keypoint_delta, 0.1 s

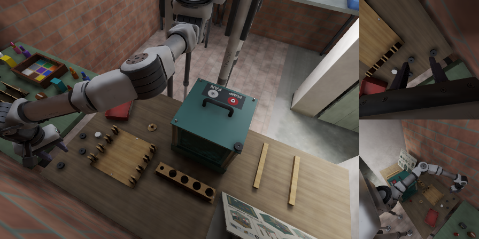R -417 598 238, 1 100 1, -81 1 -58, 45. Base. Camera 748, 3 84 54, 100 -3 0

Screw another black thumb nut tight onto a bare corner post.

R457534502488501509508499487 B500500500
